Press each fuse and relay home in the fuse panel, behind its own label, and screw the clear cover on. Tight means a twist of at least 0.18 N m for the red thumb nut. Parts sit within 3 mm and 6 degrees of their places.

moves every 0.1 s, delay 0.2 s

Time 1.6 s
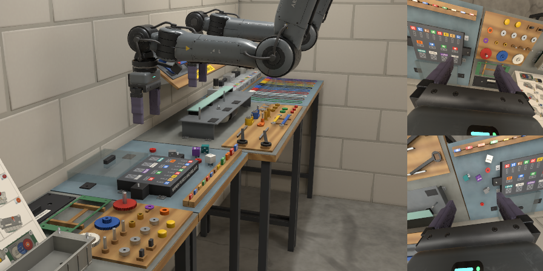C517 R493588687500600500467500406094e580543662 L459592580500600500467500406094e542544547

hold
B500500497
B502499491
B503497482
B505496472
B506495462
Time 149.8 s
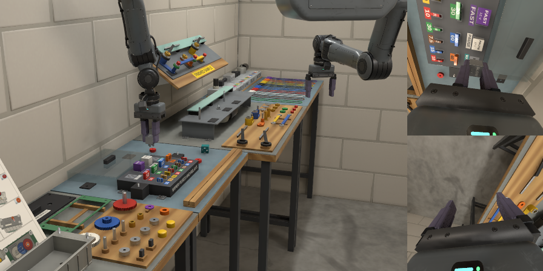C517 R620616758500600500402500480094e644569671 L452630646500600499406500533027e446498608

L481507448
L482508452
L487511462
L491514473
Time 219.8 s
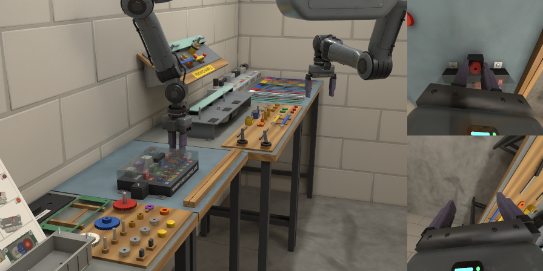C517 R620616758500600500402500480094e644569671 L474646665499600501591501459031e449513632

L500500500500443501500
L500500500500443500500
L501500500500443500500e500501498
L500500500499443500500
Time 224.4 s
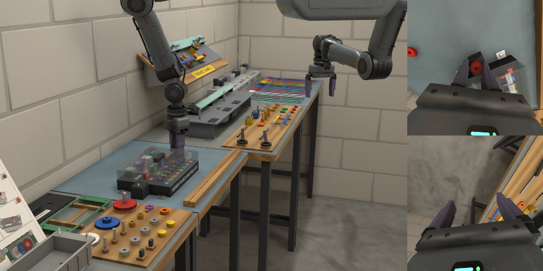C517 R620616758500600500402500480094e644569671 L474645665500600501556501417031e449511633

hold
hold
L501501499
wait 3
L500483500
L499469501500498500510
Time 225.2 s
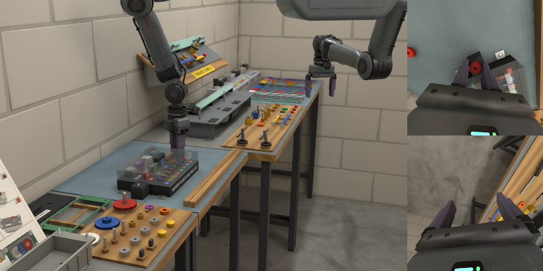C517 R620616758500600500402500480094e644569671 L475646665500600501556501417031e449512633

L493476507500487500500
L490490514500474500500
L486496519500462500500
L482498523500453500500
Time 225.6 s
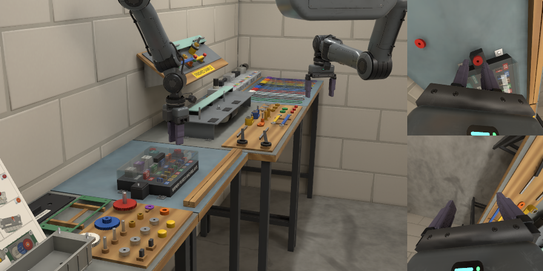C517 R620616757500600500402500480094e644569671 L473637667500600501567501425033e447507629

L481504525500449500500
L481511525500449500500e505510518
L482514525500449500500
L481514526500448501500
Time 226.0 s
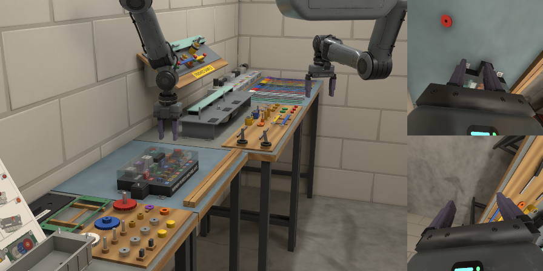C517 R620616758500600500402500480094e644569671 L465637677499600501599501488041e448508632

L481514524499449501500
L481514524500449500500
L482513524500449500500
L483512522500449501500
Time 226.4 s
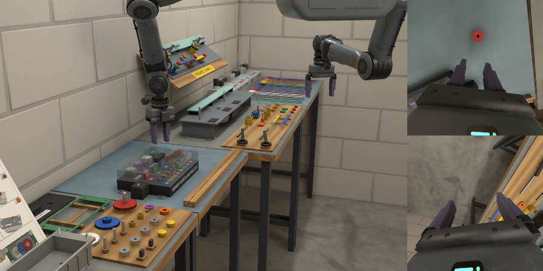C517 R620616758500600500402500480094e644569671 L457644688499600499579501562041e452515640

L487510518500451501500
L491507512500455500500
L495507506500464500500
L498508502500474501500
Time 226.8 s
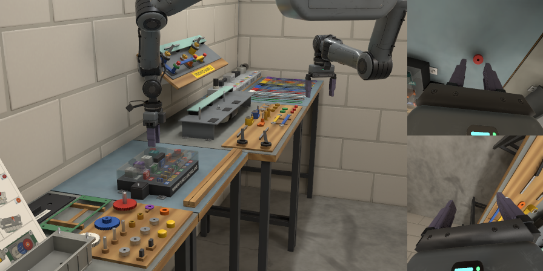C517 R620616758500600500402500480094e644569671 L450649697500600499514501599041e457524647

L500505500500486501500
hold
hold
hold
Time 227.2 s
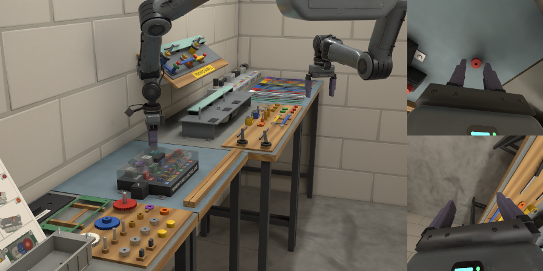C517 R620616758500600500402500480094e644569671 L449651698500600499481501598041e460528648

hold
L500505500
L500510501
L501512500
L501510500
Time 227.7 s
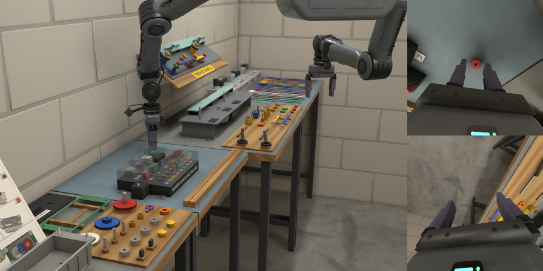C517 R620616758500600500402500480094e644569671 L449652698499600499481501598041e460528648

hold
L500501501
L499500501500500500460
hold
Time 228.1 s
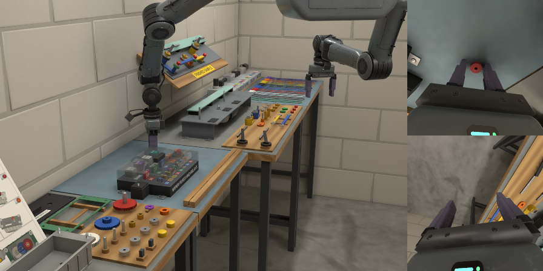C517 R620616758500600500402500480094e644569671 L449656698500600499482501598041e462531650

hold
hold
hold
hold
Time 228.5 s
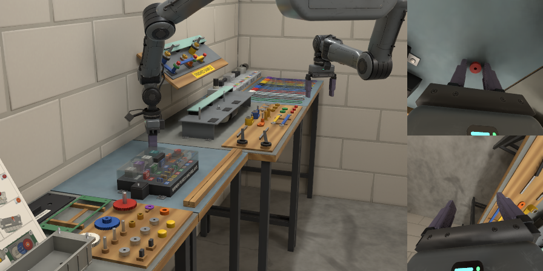C517 R620616758500600500402500480094e644569671 L449656698500600499482501598031e463531650

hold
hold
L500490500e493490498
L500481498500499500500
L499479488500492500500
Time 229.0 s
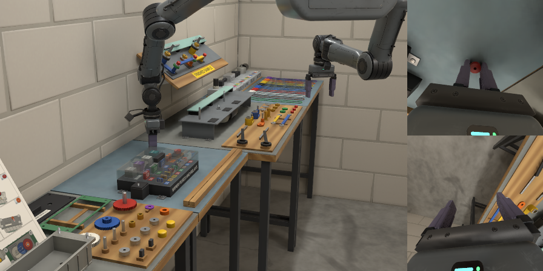C517 R620616758500600500402500480094e644569671 L449655698500600499482501598025e463531650

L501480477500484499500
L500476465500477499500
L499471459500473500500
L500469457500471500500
